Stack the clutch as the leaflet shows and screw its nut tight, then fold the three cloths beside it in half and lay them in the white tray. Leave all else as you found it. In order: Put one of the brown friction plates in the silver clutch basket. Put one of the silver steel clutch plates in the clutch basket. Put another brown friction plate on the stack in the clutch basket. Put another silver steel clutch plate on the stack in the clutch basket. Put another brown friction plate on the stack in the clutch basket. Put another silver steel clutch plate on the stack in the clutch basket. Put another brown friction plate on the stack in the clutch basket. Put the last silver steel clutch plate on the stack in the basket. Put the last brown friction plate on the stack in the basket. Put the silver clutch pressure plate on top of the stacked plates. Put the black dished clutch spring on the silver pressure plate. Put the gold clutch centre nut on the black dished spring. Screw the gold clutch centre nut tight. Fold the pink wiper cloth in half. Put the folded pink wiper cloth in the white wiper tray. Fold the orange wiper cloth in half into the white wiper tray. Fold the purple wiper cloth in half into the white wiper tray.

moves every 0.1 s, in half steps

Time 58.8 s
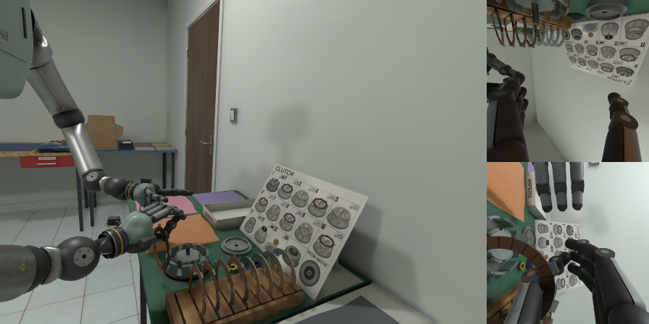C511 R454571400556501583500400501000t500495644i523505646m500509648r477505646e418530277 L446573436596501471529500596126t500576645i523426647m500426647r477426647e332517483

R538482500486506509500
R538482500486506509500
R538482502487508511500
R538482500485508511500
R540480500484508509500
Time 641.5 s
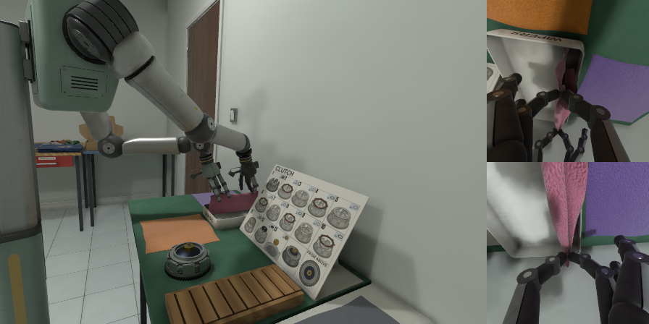C511 R513592532528595512454502589000t500490644i523578645m500508645r477577645e460516445 L470593514530595507451509586001t500499643i523422645m500480645r477423645e365543493

R505508482504500502500 L505510486
R505508484504500502500 L505510488
R505508484504500502500 L505510486
R505508484504500504500 L505508486
R505508484504500504500 L503508488
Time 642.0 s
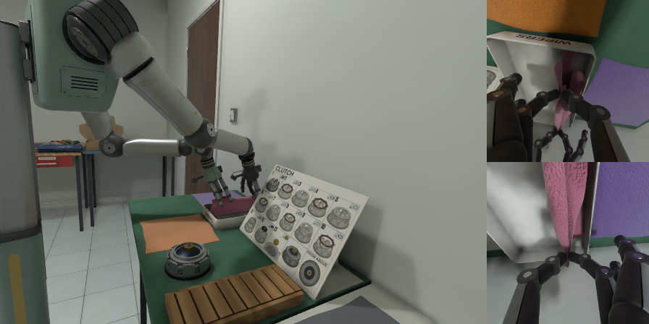C511 R515595528526595516454497589000t500490644i523578645m500508645r477577645e461519441 L472596511530595507451509586001t500499643i523422645m500480645r477423645e366542494

R505508484504500502500 L503508486500502500500
R505508484504500502500 L505508486
R505508484504500502500 L505508486
R505508484504502502500 L503508486500502500500
R505506484502502502500 L505506486
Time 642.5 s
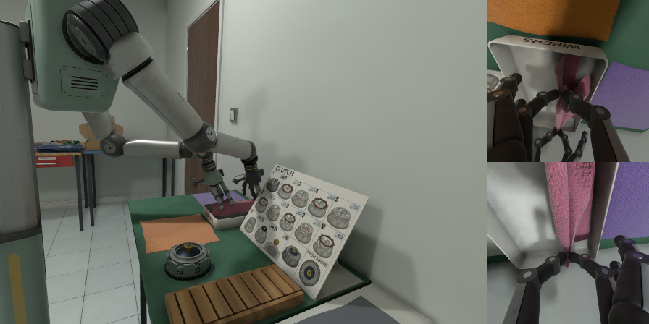C511 R517598524524595520455493589000t500490644i523578645m500508645r477577645e461522436 L474599507530595506452509587001t500499643i523422645m500480645r477423645e367542494

R507506482 L505506486502502500500
R507506482 L505506486502502500500
R505504484502500502500 L505506486
R503504486 L505506486500502498500
R503508484 L503508486
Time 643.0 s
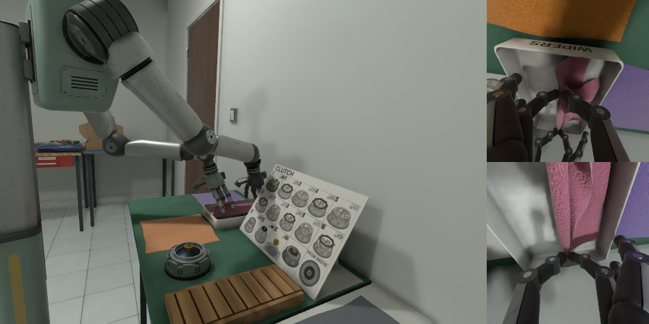C511 R519600520522595521455491589000t500490644i523578645m500508645r477577645e462523433 L476601503530595507453508588001t500499643i523422645m500480645r477423645e369541494

R503508486 L503508488500502500500
R503508488 L504508490
R502508492 L502508492
R500508494 L500508494
R500504496 L500506496
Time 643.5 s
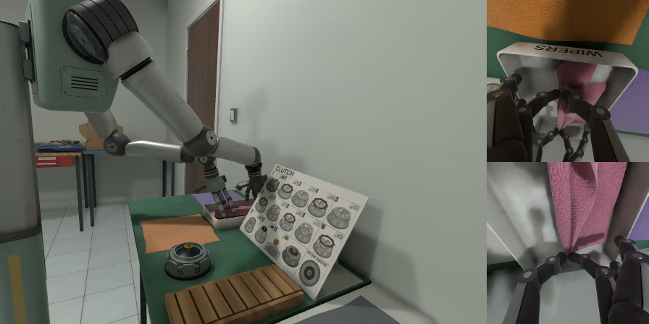C511 R520603518522595521455491589000t500490644i523578645m500508645r477577645e462524432 L477604500530595507454508588001t500499643i523422645m500480645r477423645e370540494

R500502496
L498500500
hold
hold
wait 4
R496498498 L498500498
